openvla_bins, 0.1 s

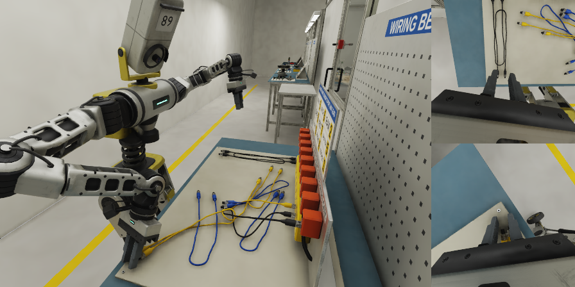R -221 301 616, -27 96 4, -77 -24 59, 21. L 114 -177 1138, 16 94 29, -49 33 -80, 24. Base. Camera 530, 0 -92 -38

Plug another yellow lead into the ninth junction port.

131 127 131 128 128 128 49 128 128 128 128 128 128 56 128 128 128
